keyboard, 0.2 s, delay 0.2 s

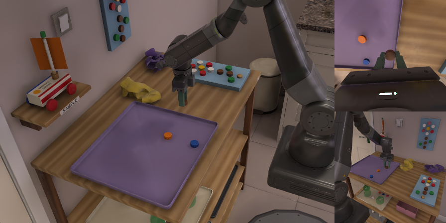R 16 804 1106, 0 100 0, 30 0 95, 29. Base. Camera 1750, -3 61 79, 100 6 0

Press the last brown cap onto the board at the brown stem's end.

> d32 w35 x29
